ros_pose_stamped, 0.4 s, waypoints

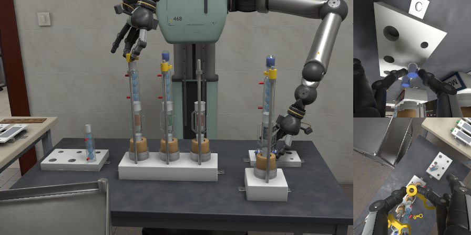R 576 -165 432, 23 -32 -92, -77 -63 2, 16, tips 0 -19 144, 23 78 145, 0 15 146, -23 78 145. L 445 324 49, 11 -41 -90, 97 25 0, 23, tips 0 22 145, 23 -102 129, 0 -19 146, -23 -102 129. Base. Camera 1784 99 611, -95 -10 -31, -9 100 -3
right_pose: {position: {x: 0.5761, y: -0.1651, z: 0.4320}, orientation: {x: 0.885, y: -0.418, z: 0.178, w: 0.097}}
right_gripper: {position: 0.0163}
right_thumb: {thumb_x: 0.0000, thumb_y: -0.0188, thumb_z: 0.1444}
right_index: {index_x: 0.0230, index_y: 0.0782, index_z: 0.1448}
right_middle: {middle_x: 0.0000, middle_y: 0.0153, middle_z: 0.1463}
right_ring: {ring_x: -0.0230, ring_y: 0.0776, ring_z: 0.1451}
left_pose: {position: {x: 0.4450, y: 0.3242, z: 0.0487}, orientation: {x: 0.597, y: 0.772, z: -0.133, w: 0.173}}
left_gripper: {position: 0.0229}
left_thumb: {thumb_x: 0.0000, thumb_y: 0.0220, thumb_z: 0.1448}
left_index: {index_x: 0.0230, index_y: -0.1024, index_z: 0.1294}
left_middle: {middle_x: 0.0000, middle_y: -0.0186, middle_z: 0.1458}
left_ring: {ring_x: -0.0230, ring_y: -0.1023, ring_z: 0.1294}
base: {forward: 0.0000, left: 0.0000, turn_left: 0.000}

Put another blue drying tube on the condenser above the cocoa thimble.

right_pose: {position: {x: 0.5759, y: -0.1654, z: 0.4159}, orientation: {x: 0.885, y: -0.419, z: 0.179, w: 0.097}}
right_gripper: {position: 0.0008}
right_thumb: {thumb_x: 0.0000, thumb_y: -0.0117, thumb_z: 0.1422}
right_index: {index_x: 0.0230, index_y: 0.0781, index_z: 0.1449}
right_middle: {middle_x: 0.0000, middle_y: 0.0049, middle_z: 0.1423}
right_ring: {ring_x: -0.0230, ring_y: 0.0772, ring_z: 0.1453}
left_pose: {position: {x: 0.4449, y: 0.3243, z: 0.0488}, orientation: {x: 0.597, y: 0.772, z: -0.133, w: 0.173}}
left_gripper: {position: 0.0045}
left_thumb: {thumb_x: 0.0000, thumb_y: 0.0020, thumb_z: 0.1363}
left_index: {index_x: 0.0230, index_y: -0.0927, index_z: 0.1376}
left_middle: {middle_x: 0.0000, middle_y: 0.0098, middle_z: 0.1323}
left_ring: {ring_x: -0.0230, ring_y: -0.0919, ring_z: 0.1381}
base: {forward: 0.0000, left: -0.0001, turn_left: 0.000}
